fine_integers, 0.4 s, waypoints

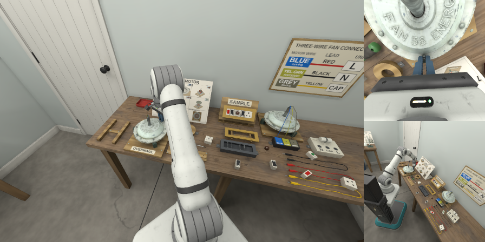R 656 -192 64, 1 0 -100, 97 25 1, 8. Base. Head -35 43. Camera -8 103 706, 60 -42 -68, -57 -82 0
65644,-19231,6442,19187,24727,56,768,0,0,0,-6073,7443

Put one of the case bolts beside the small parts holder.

64537,-19071,7942,21271,22963,35,0,-29,2,-2,-6070,7443
